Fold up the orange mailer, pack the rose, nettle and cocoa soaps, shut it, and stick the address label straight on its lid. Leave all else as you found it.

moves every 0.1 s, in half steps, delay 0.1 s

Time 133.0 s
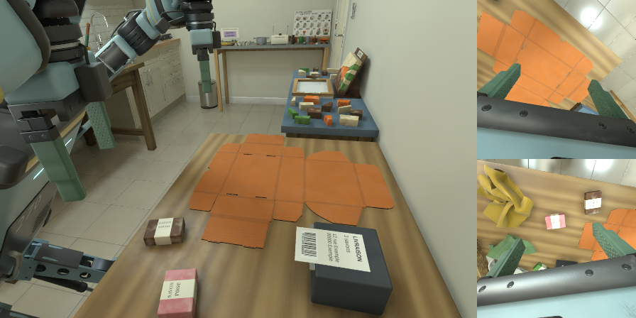C531 R452544318501600501487499599110e439527251 L478546416500600500486500599110e426517465

hold
B500501499
B501504497
B502508495
B503512492
B504516490
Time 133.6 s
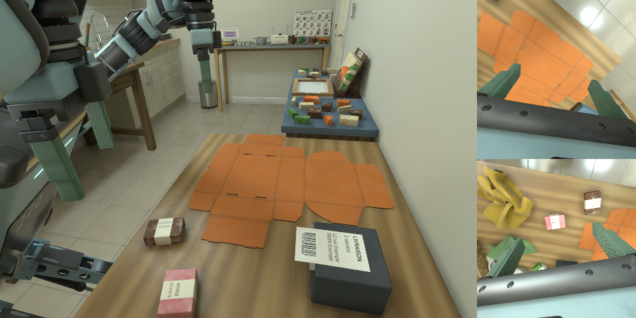C531 R451544318501600501487499599110e438527252 L479546416500600500486500599110e427517466

B504520487
B505523485
B506526483
B507529481
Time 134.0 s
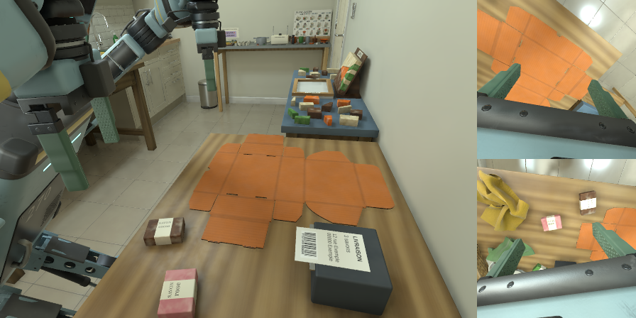C531 R450544323501600501491499600110e435527258 L482546420500600500490500600110e431517472

B508531479
B508533478
B509535477
B509536476
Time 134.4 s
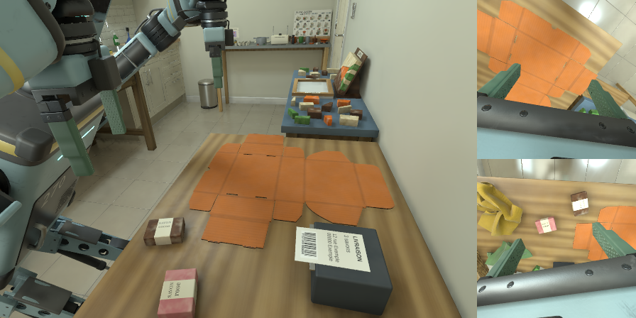C531 R449544332501600501498499600110e429527269 L487546426500600500497500600110e442517483

B509537475
B509538475
B509538475
B509538475
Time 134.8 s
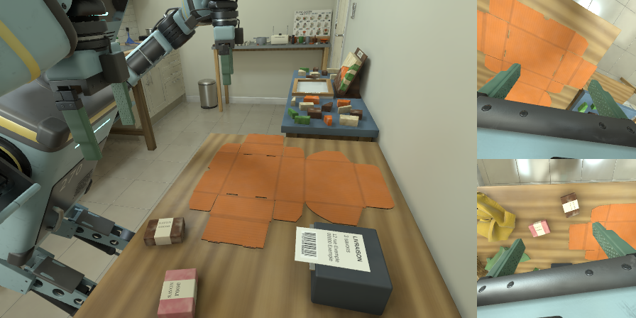C531 R449544341501600501505499600110e424527278 L493546432500600500504500600110e450517490

B509537476
B509536476
B509533478
B508531479
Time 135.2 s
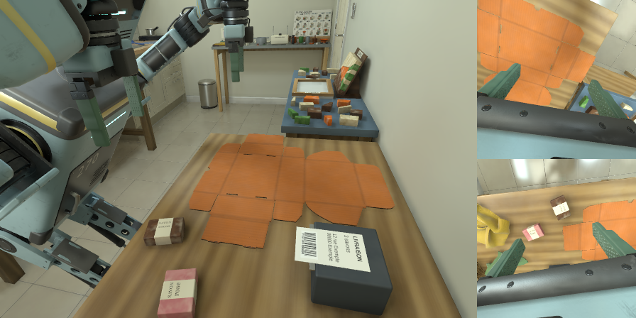C531 R449544351501600501513499599110e420527289 L500546438500600500511500599110e462517499

B507530480
B506527482
B506524484
B505521486
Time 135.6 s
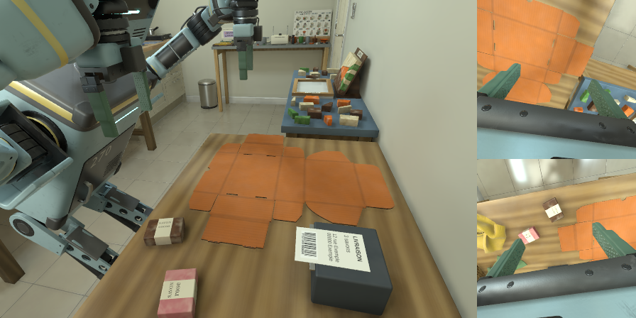C531 R450544358501600500519499598110e417527299 L506546443500600500518500598110e471517506

B504517489
B503513492
B502509494
B501506496
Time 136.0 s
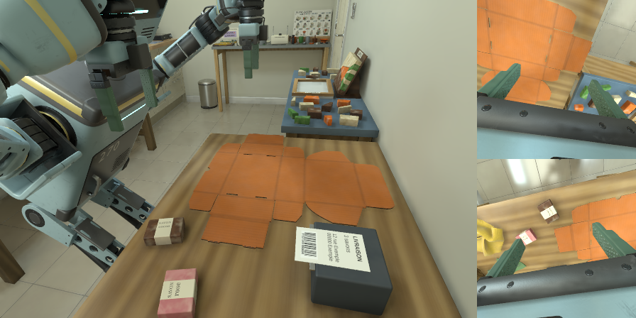C531 R450544363501600500522499598110e416527305 L510546445500600500521500598110e477517510

hold
hold
hold
hold
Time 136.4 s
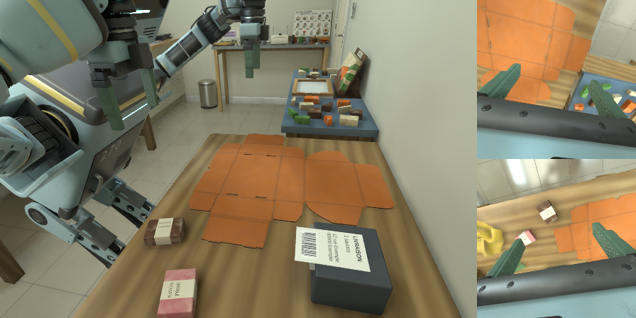C531 R450544364501600500523499597110e415527306 L510546446500600500522500598110e478517510

hold
R505512516519522521460 L519540481492532498490
R510524530537544543460 L536578460485562495500
R517528534542552551460 L545594455486574493500
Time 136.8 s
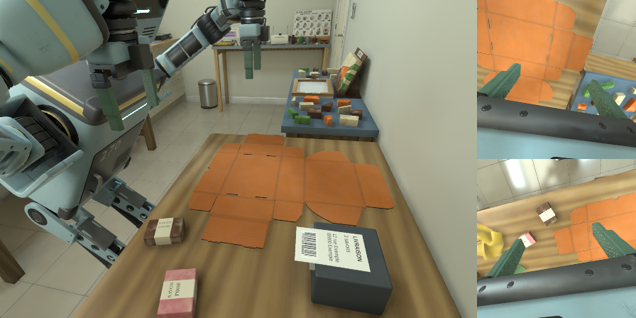C531 R450545365495600506529496596104e416528306 L511549444500600497531502595106e480520510

R517524534541552552460e510534489 L540588458487576491500e526554493
R516518535541550552460e504536488 L533584459489576490500e522550490
R518516536539552553460e500542486 L531584459489576490500e524556485
R526518533539552553465e496546483 L531586459489574490500e520560487
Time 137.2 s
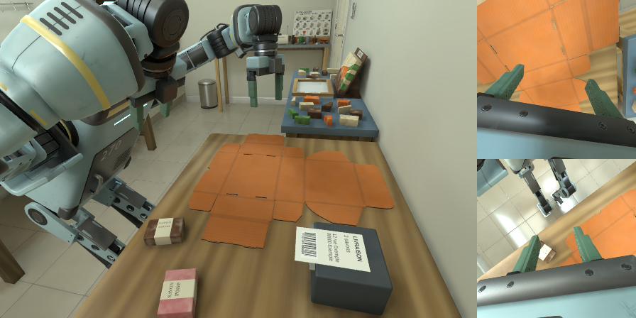C531 R454550372466584543566488574047e419536304 L520569435502599487577507563100e486532509

R531516533540552555500e491548482 L531588459488574489500e520560483
R532514532537550554500e486546483 L525586458486574490500e519560481
R534514531536550556500e481546481 L522586453485570491500e515562471
R537512528536550556500e476546482 L512586438484558494500e512560456
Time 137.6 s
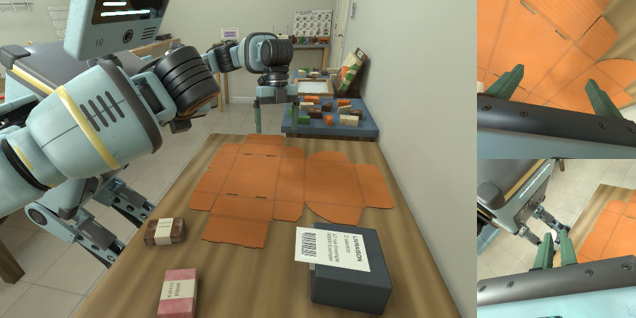C531 R461553381462545581592510538012e416548299 L527590424498597476600503505100e491549503

R541512526536550556500e472544482 L502580430488544496500
R544514524534550557500e470540483 L499548451493524497500
R546516523533550559500e472536487 L499516484497508499500
R547516522532550560500
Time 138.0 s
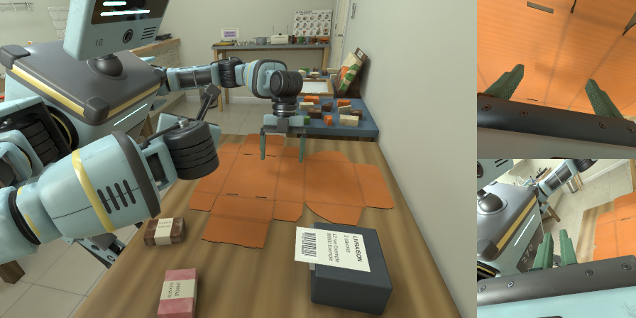C531 R469556386481513597591540513012e412555296 L528604413493595471598500478100e493556495

R551518520531550559500 L499500503
R553522516529550560500
R553524516526548562500
R552524514522548564500
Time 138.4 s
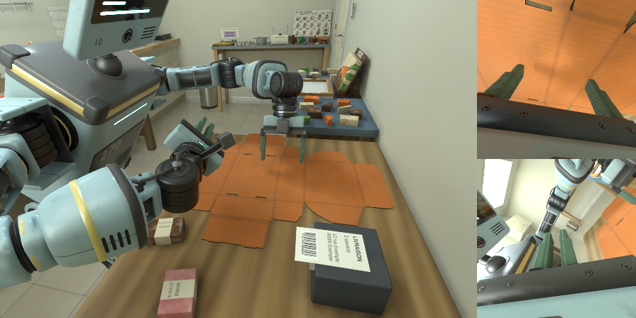C531 R481560390518489598564577497012e407562294 L528604413493595470597500477100e492556495

R551526512519548566500
R549530509514546570500
R543530508509544570500
R537530505503542572500e530466509
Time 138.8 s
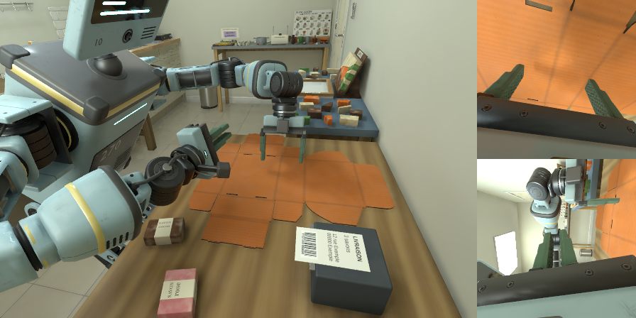C531 R492566393555495584516599495012e406565294 L528604413493595470597500477100e492556495

R529532500500540574500e537450514
R514532500497538573500e540438517
R498532501493540574500
R477534505487540575500
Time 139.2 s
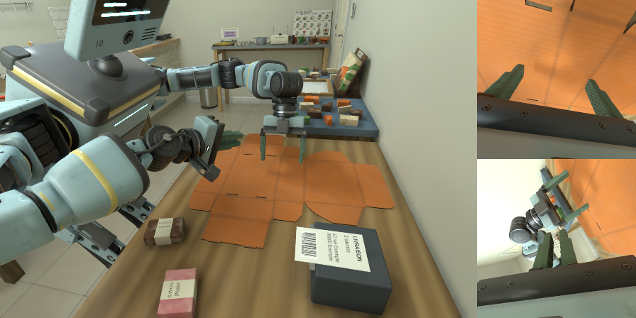C531 R498573394570530565461592500012e413556297 L528604413493595470597500477100e493557495

R459540510484538575500
R439546516480538572500e559428550
R423554521476538573500
R413564527473536572500
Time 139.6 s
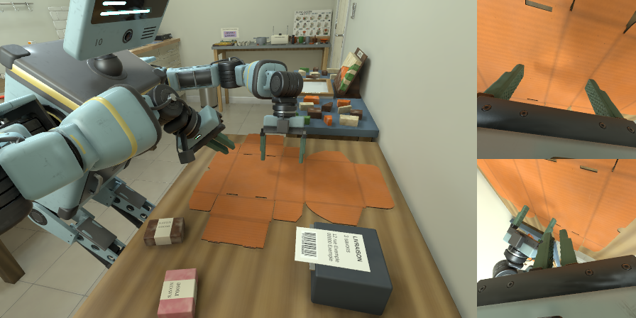C531 R489581396556573540419558509012e425541305 L528604413493595470597500478100e492556495

R407572536470536572500e583460589
R405576549469532570500e590474606
R410570556470528564500e586492611
R444542538481516541500
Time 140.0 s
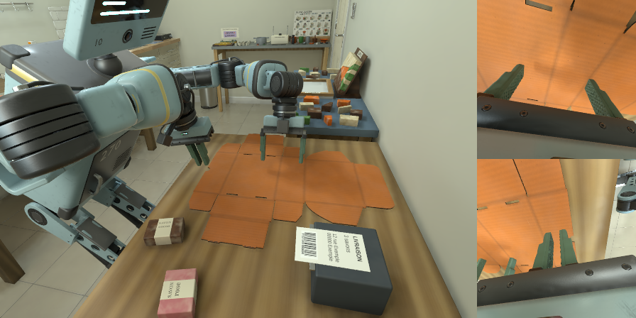C531 R469597404516598510404513525012e442532325 L528604413493595470597500477100e492557495

R480514513
R497502499
hold
R501502502 L501504502
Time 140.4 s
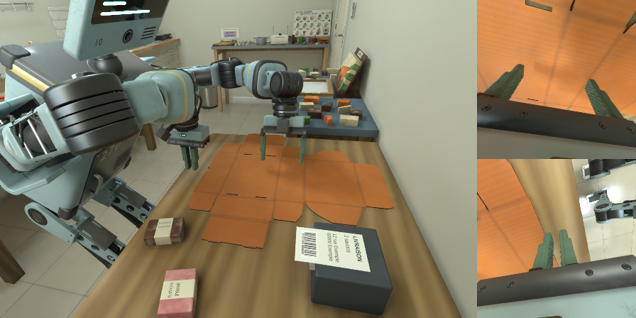C531 R462602409498600501405498532012e449533334 L528604413493595470597500477100e493557495

R501518509502500499500 L501518502
R500536512504500500500 L500534500500498500500
R503538508 L499536498
R504530502 L502530499
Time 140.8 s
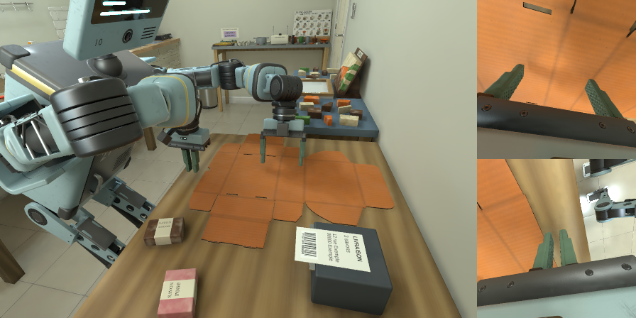C531 R462606410498600502405498532012e450535335 L528608413493595470598500478100e493559495

R506520498 L500520500
R509510499 L500516500
R512504497 L500518500
R517504496
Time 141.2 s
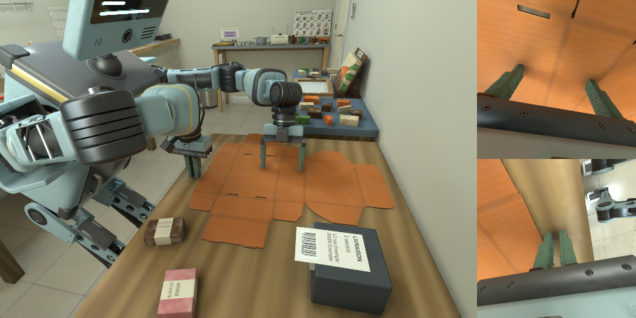C531 R463610411498600503405498532011e451538335 L528611413493595470598500478100e493561495

R517502496
R511500498503500498500
R506496498512500492500
R506492498525500487500e472504456
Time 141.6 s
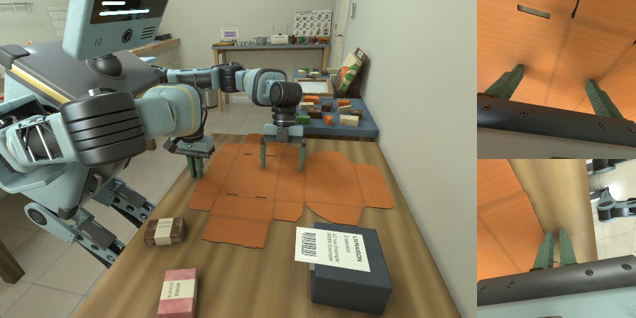C531 R464610410498600504405497531011e451539334 L528611413493595470598500478100e493561495

R509490499530498481500
R511488498531494478500
R511488495530484476500
R512486492526474474500
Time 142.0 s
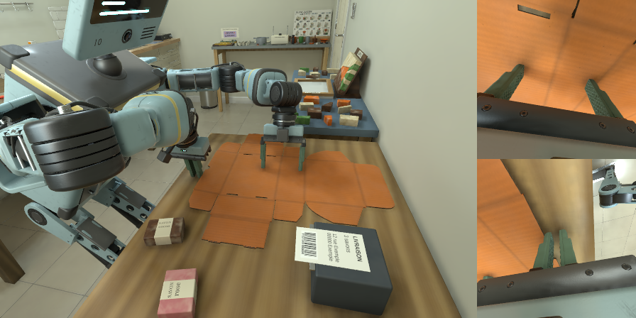C531 R465609410509597523404502529011e444541323 L529611413493595470598500479100e493561495

R509484492515470469500
R507480493502474463500
R513472494492486462500
R523464495487502465500
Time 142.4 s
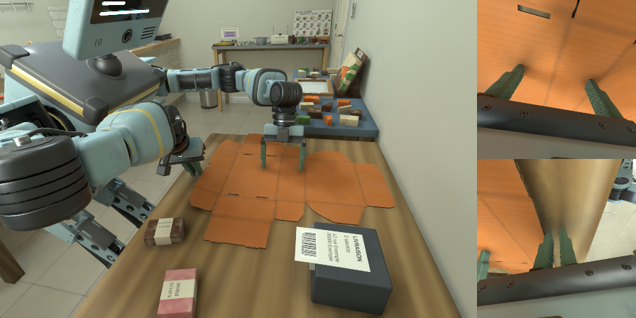C531 R465606409523590538403521511011e437545313 L529611413493595470598500479099e493561495

R536456493488512481500
R550454492493518500500e506456525
R565460487494522513500
R576470485495520522500
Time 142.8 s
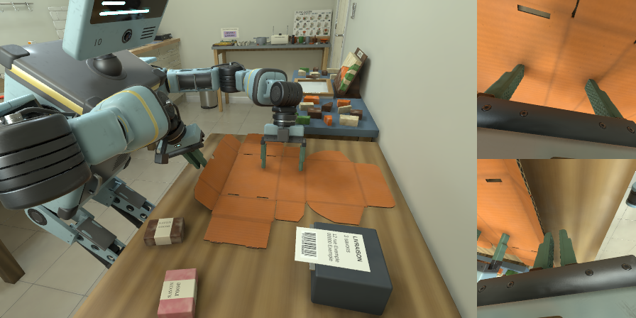C531 R471598407536589529407534514011e437538316 L529611413494595470598500479099e493561495

R579492482497514528500
R575508483497506528500
R566522484497502525500
R553530487496500519500
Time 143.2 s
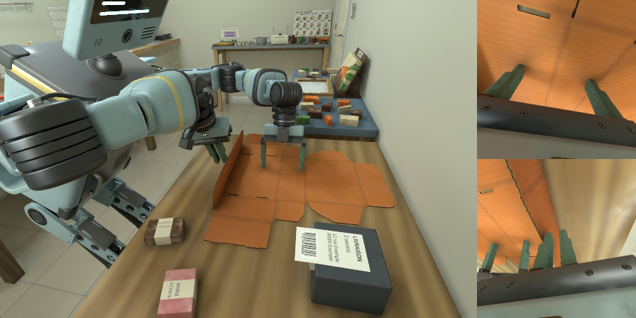C531 R486595404521595523404516523012e442538322 L529611413494595470598500479099e493561495

R534536490497500509500
R520540494e511512510
R511542495
R508546497499500503500
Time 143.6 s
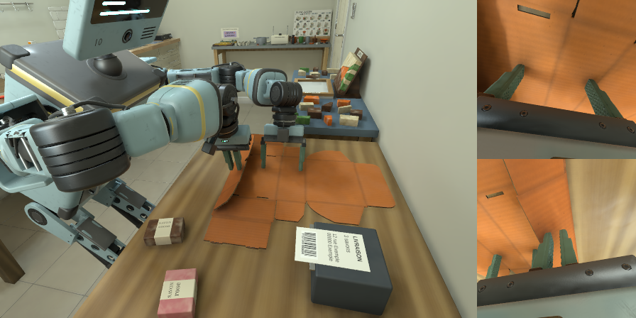C531 R494600403514597521403509523012e446541326 L529611413494595470598500479099e493561495

R503548498
R502550499
R499546498
hold
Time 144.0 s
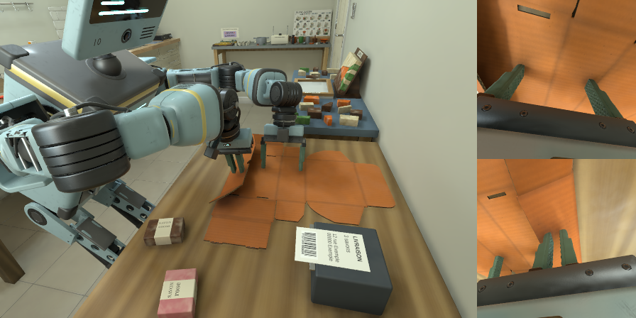C531 R496602402516596521403511523012e447542326 L529611413494595470598500479099e493561495

hold
hold
hold
hold
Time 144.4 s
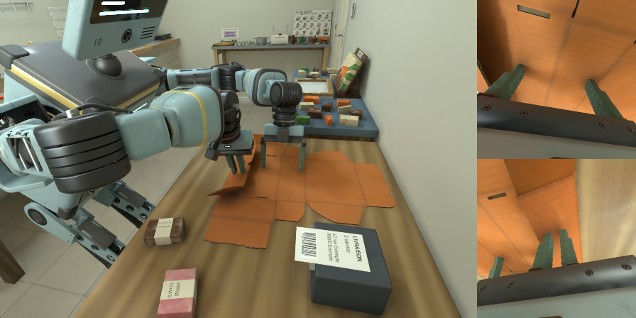C531 R496603402516596521403512523013e447543326 L529611413494595470598500479099e493561495

hold
hold
hold
hold
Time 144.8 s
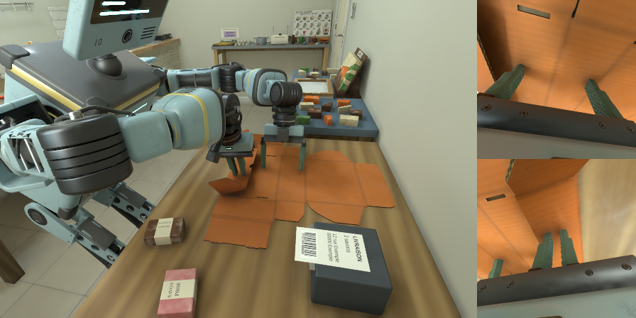C531 R497604402516596521403511523013e447543326 L529611413493595470598500479099e493561495

hold
hold
hold
R482494502
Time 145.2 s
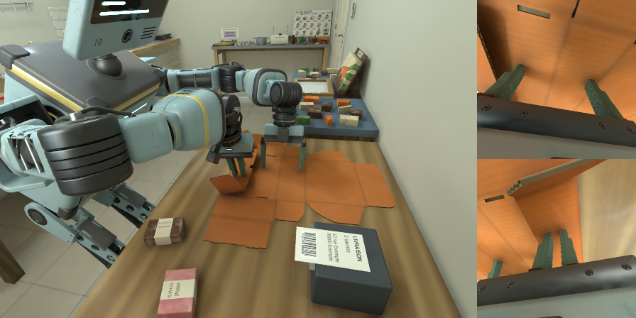C531 R497605402516597521403511523013e447544326 L529611413493595470598500479099e493561495

R470468505 L497516499
R457456511 L497508499
R445458514e483468492 L497492499
R433468517493502504500e489460505 L497458499
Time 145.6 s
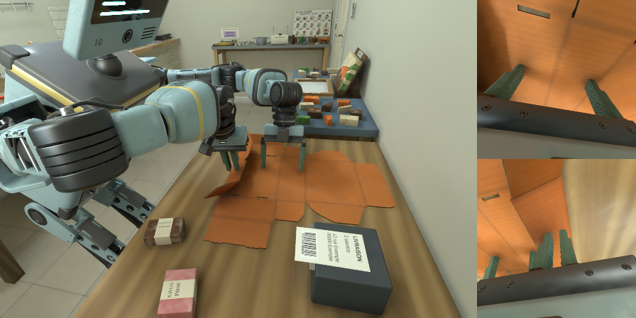C531 R491599403513597521403509523012e446541325 L529611413493595470598500479099e493561495

R430474517485506507500e497458518 L497422509503496501500
R448468500479526516500e503456531 L480416558515468505500
R470458483478548526500e502452537 L463424605527440509500e489432579
R486466485485540521500 L467450593523448506500
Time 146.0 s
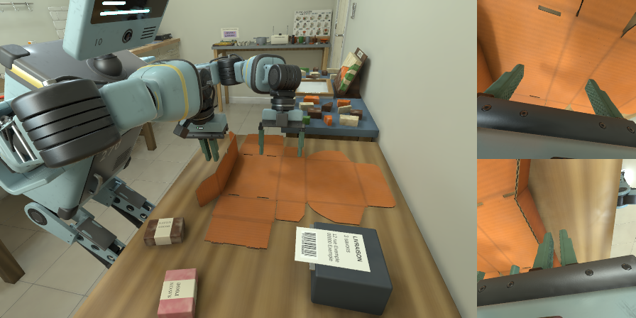C531 R477592405509599510405505531012e444531328 L526597418494596474599503489100e492553499

R496484493494518509500 L484478541512476504500
hold
L501502497
L501502502500500500500
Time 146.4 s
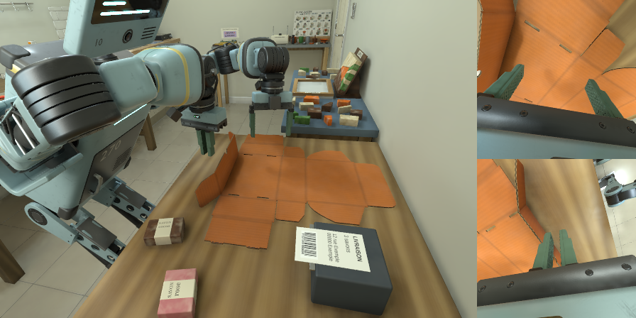C531 R476588403501600503412499548012e444527331 L522591429496599484599506513100e490546507

hold
R500500493500512500540 L498500504503488501466
R500496474498550501540e488502481 L488494515508450502500
R497492459498586501540e479504468 L480488527512416504500
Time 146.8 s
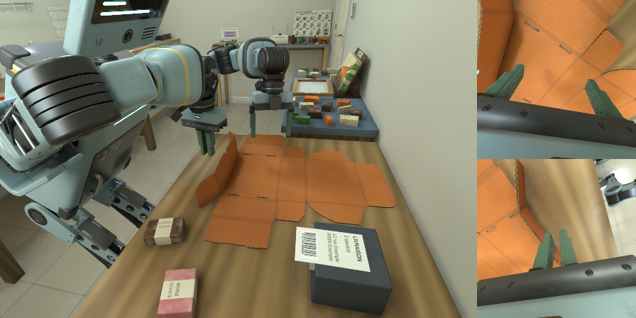C531 R476588403501600503414499550014e444527331 L522591430496599484599506516093e490546507

R496492457500598500537e477508465 L475488531513404506500
R497494459502602499500e477512465 L473490532513400506500
R498498463502602499500 L468492532512400504500
R498498471503600498500e482512471 L463492531508400505500e486470523
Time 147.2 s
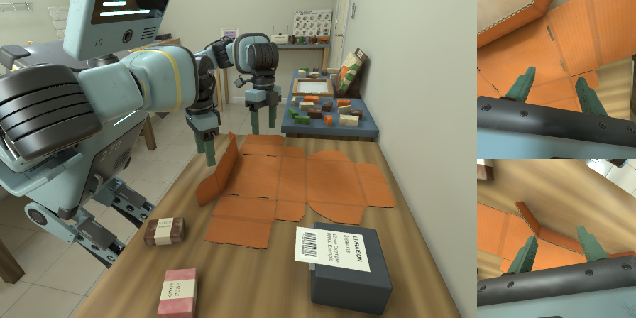C531 R475586394502600502466498594066e439529324 L517588436501600493566505575066e488540511

R498500475504598495500 L453496530501400502500e484472534
R498502478504598495500e479502478 L448498526496402498500e482476542
R496502479504596495500e484510479 L445502526495406496500e481480541
R497502481505592492500 L444502524492408495500e480480539
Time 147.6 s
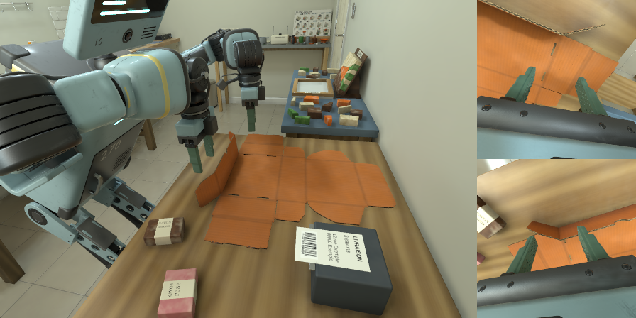C531 R475586388506600503539495592066e435530318 L507587442504600497498503600066e485534518

R497502481505592492500e487510484 L443502522492408495500e479478535
R497502481504592495500e491512487 L442502525492410495500e479478530
R500516481504578495500 L456516521493426497500e491500523
R503534486502558496500 L473534513494446499500e504522514
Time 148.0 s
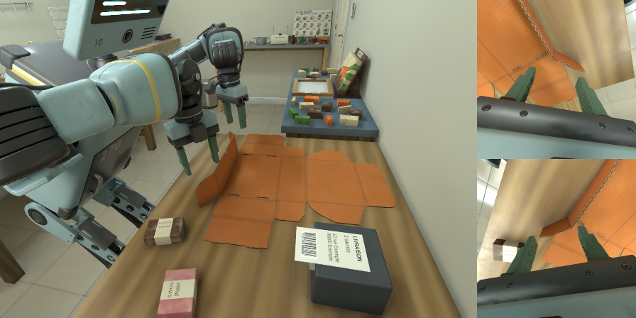C531 R474586383511599501589489545066e432532315 L494588447511599496435510576066e480529526

R505548492501534497500 L489550505497468499500e513532501
R507556496502514499500 L501554502e512528497
R504540500 L504540500e508518497
R500516500 L502516499
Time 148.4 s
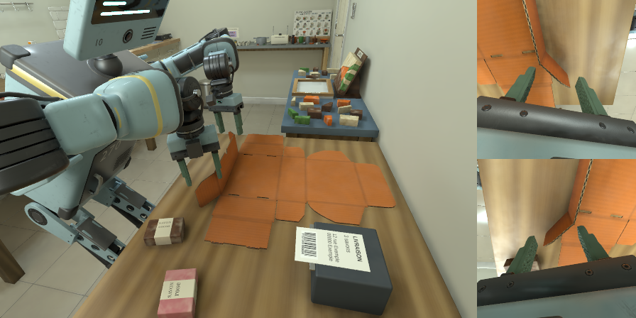C531 R475596381513599499598487517066e433535314 L491597449513599497418512555066e482535527

R500502500
hold
R500500500498500501460 L501500502500500500460
R506500484489502498460 L513500513508498495460
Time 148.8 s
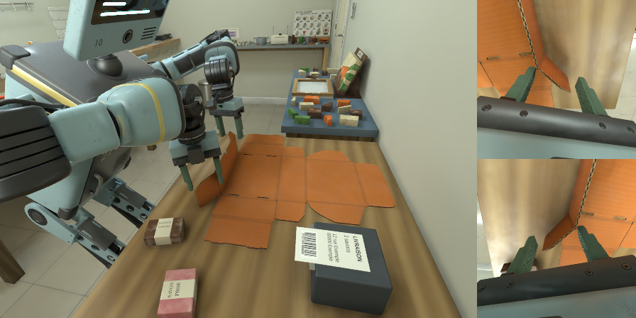C531 R476598381513599499598487517066e433536314 L491599449513599497418512556066e482536527

R516496461478506495460 L530498528520496487460
R531494459470506493500 L546494523527496483460
R544494469465504494500 L554492506529496482464
R547496484467484497460 L550494492527516483500
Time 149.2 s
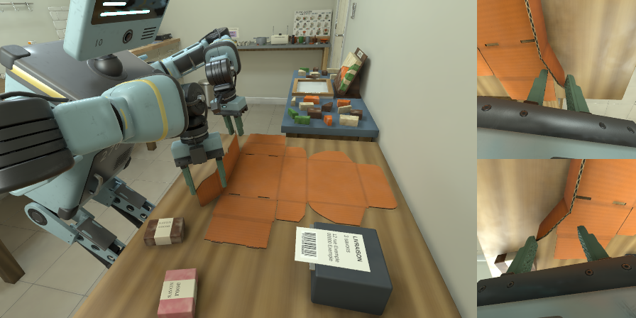C531 R479597375516598485598487516063e435534316 L497599453520597510418512555022e483533524

R541496497472458501460 L535498484524542489500e506486458
R527498504482460502465 L520502487517540494500e503490475
L508504495509520496500
R500506507500494500500
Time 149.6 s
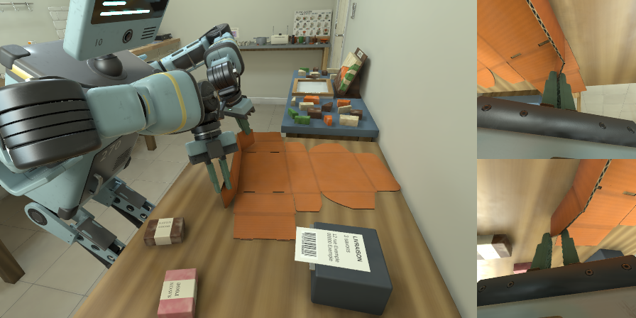C531 R488596373522592469592491537012e440531323 L505597451532593520431509572002e484530516

R499508506
hold
hold
R516508518500454504500e497506492 L511506481506542506500
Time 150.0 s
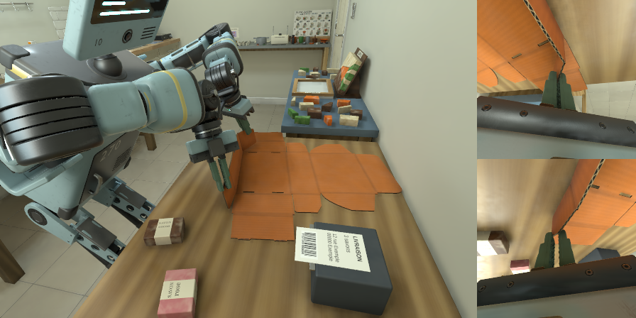C531 R488596373522592468592491539008e441531324 L505597451535592520433509574002e484530515

R534508531498412508500e495508489 L523506462510584508500
R538512547501390509500e496518486 L518508446509604511500
R531516563504384509500e495524482 L509510437506608510500
R516524568505384511500e496530479 L497512433504608509500
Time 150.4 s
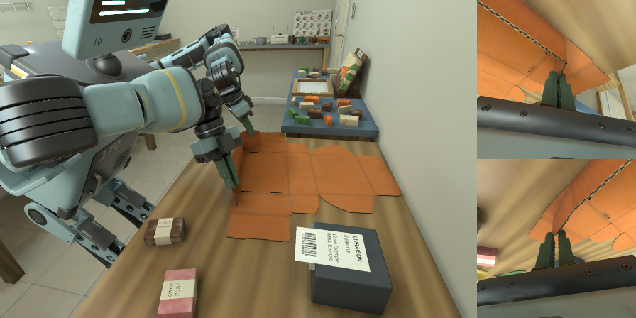C531 R495594376533591476563498578007e440531323 L509597446539592507478501598003e484531517

R505528552500388512500e495532477 L492510443505606504500
R495524548498390508500e495534477 L481508448504606500500
R487522546499396506500e497536481 L472506456502602496500
R481520541498404504500e498534482 L467504464501596497500
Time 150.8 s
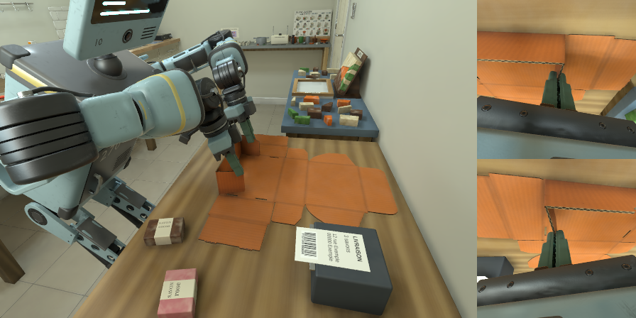C531 R497594389537593504485501599002e439535320 L507598434529594483555499584002e485536520

R476520532498412504500e501526490 L466504469499588498500
R476520525499424503500 L469504477499576498500
R477518520499438503500 L471504485499562498500
R481518512498454501500 L478504488497544499500
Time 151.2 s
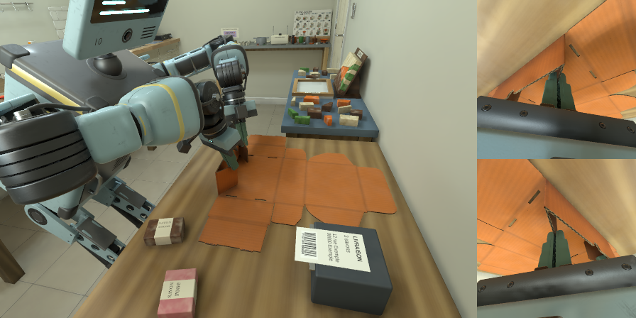C531 R493594397527593524428503570002e439540317 L500598429513595470594497534002e486540521

R489518505498474501500 L487504491497526499500
R506518491499518503500 L507504496497482499500
R525518477502564503500e502486506 L527502502494436499500e495482496
R529518464504592502500e501478509 L538502511494408499500e493472493
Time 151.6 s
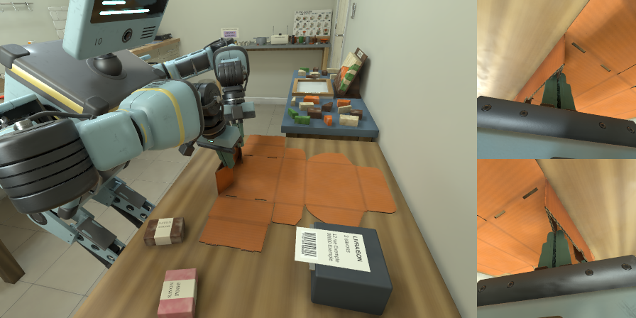C531 R491594398524593527419504559002e439542317 L499598429509595469598498520002e486542522

R523516459503600501500e502480511 L542502521494400499500e495474492
R515516453504602502500e504482514 L540502529496398498500e497476488
R507518452503602505500e507482515 L533502536498402501500e497478485
R500516462502578506500e509490513 L522502534500426500500
